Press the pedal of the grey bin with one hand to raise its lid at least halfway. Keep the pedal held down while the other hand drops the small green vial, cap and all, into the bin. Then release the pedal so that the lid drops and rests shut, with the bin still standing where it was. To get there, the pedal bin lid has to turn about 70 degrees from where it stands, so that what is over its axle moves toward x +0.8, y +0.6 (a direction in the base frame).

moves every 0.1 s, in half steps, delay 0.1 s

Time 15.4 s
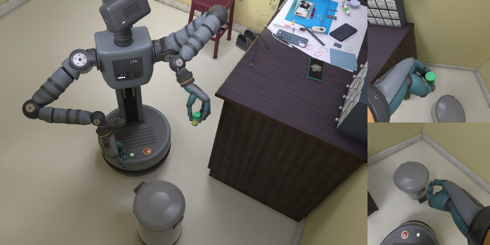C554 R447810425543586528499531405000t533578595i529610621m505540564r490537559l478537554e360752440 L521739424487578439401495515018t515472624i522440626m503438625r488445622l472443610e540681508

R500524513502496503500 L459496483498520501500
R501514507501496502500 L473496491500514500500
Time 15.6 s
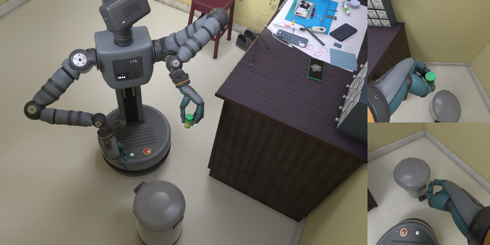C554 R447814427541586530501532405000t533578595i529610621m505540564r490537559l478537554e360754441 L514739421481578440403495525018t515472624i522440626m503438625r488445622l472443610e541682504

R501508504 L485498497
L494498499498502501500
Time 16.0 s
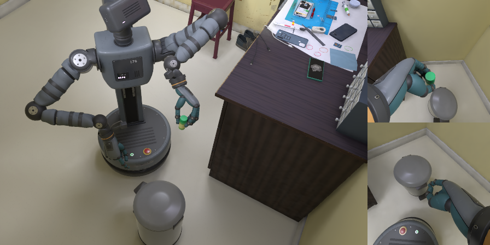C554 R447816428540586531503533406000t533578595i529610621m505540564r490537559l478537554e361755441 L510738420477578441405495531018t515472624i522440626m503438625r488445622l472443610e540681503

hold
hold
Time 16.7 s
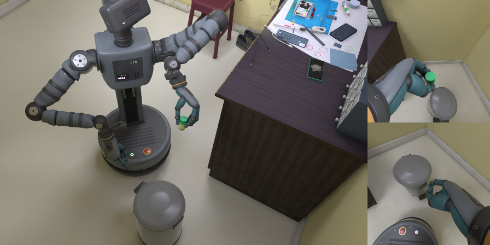C554 R447818428540586531503533406000t533578595i529610621m505540564r490537559l478537554e361756441 L510740420476577441405495531018t515472624i521440625m504438625r488445622l472443610e540683503

R500532503e502534499 L498530501e499532498
R500536503e502538499 L498536501e499538498
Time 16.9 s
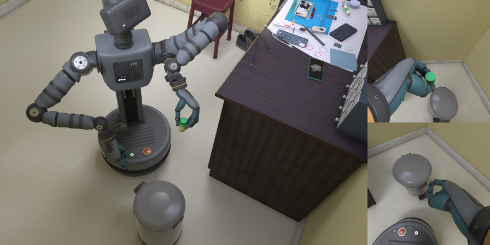C554 R447821428540586531503533406000t533578595i529610621m505540564r490537559l478537554e361759441 L510743420476577441405495531018t515472624i521440625m504438625r488445622l472443610e540686503

R500542500e502542499 L498542501e499542496
R500548500e503544500 L500548503e501542494
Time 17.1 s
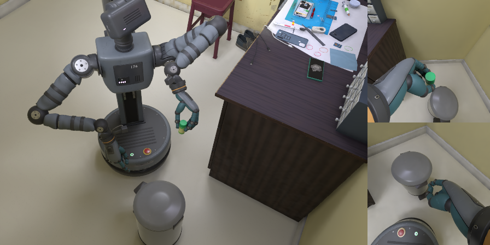C554 R447825428540586531503533406000t533578595i529610621m505540564r490537559l478537554e361763441 L510747420476577441405495531018t515472624i521440625m504438625r488445622l472443610e540690503

R500548503e503544500 L501548502e501540494
R498542501e502542499 L501544502e499540496
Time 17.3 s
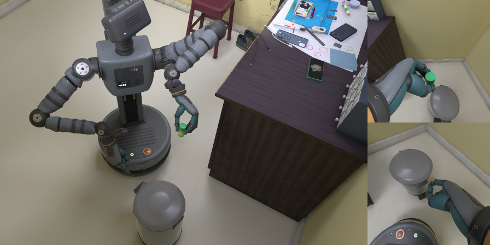C554 R447830428540586531503533406000t533578595i529610621m505540564r490537559l478537554e361768441 L510752420476577441405495531018t515472624i521440625m504438625r488445622l472443610e540695503

R500542500e502542499 L498542501e499542496
R500540500e502542499 L498538501e500542497
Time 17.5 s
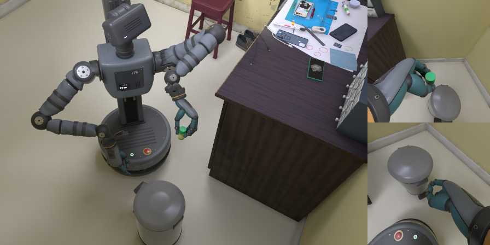C554 R447835428540586531503533406000t533578595i529610621m505540564r490537559l478537554e361773441 L511758420476577441405495531018t515472624i521440625m504438625r488445622l472443610e540699502

R501538502e502542499 L500538503e499540498
R500538503e502540499 L500538503e499540498
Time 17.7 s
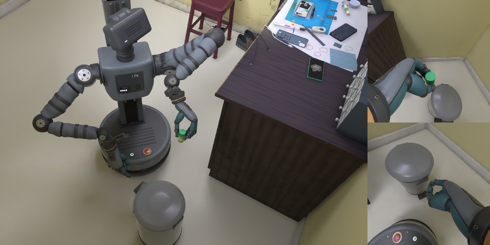C554 R447840428540586531503533406000t533578595i529610621m505540564r490537559l478537554e361778441 L510762420476577441405495531018t515472624i521440625m504438625r488445622l472443610e540704502

R498540501e502540499 L498540501e500540497
R500538500e500540500 L500538500e500540497
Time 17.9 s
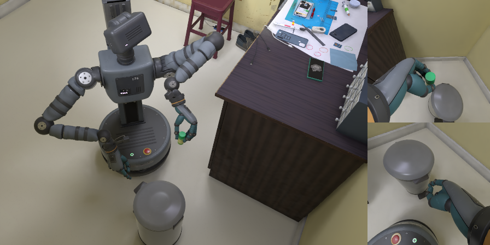C554 R447845428540586531503533406000t533578595i529610621m505540564r490537559l478537554e361782441 L510767420476577441405495531018t515472624i521440625m504438625r488445622l472443610e540708502

R500536500e502540499 L501536502e500540500
R500540503e502540499 L500538503e499540498
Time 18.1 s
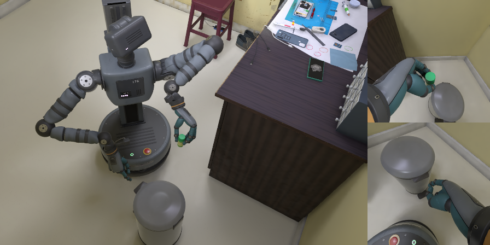C554 R447849428540586531503533406000t533578595i529610621m505540564r490537559l478537554e361786441 L510771420476577441405495531018t515472624i521440625m504438625r488445622l472443610e540713502

R498540501e502540499 L500540503e500540497
R500538500e502540499 L498538501e500540497
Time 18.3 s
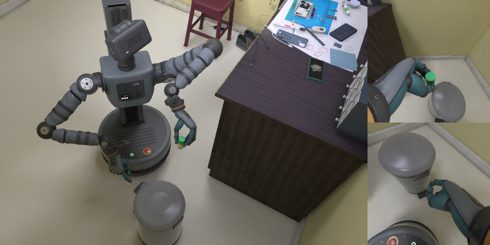C554 R447853428540586531503533406000t533578595i529610621m505540564r490537559l478537554e361791441 L510775420476577441405495531018t515472624i521440625m504438625r488445622l472443610e540717502

R500538500e502540499 L498536501e499540498
R500540500e502542499 L500540500e499540498
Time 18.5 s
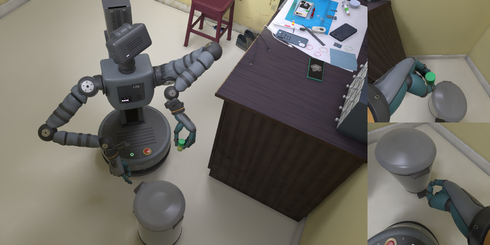C554 R447858428540586531503533406000t533578595i529610621m505540564r490537559l478537554e361795441 L510780420476577441405495531018t515472624i521440625m504438625r488445622l472443610e540722502

R498540501e500542500 L501540502e499542498
R498542501e500542500 L500542503e500542497
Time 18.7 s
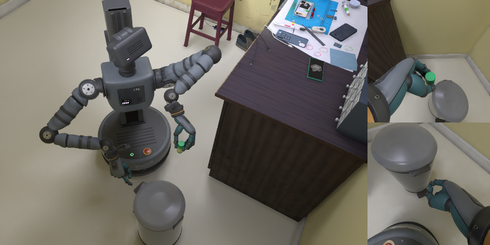C554 R447862428540586531503533406000t533578595i529610621m505540564r490537559l478537554e361800441 L510784420476577441405495531018t515472624i521440625m504438625r488445622l472443610e540726502

R501542502e502542499 L500540503e500542497
R501540502e502542499 L500538500e500540497
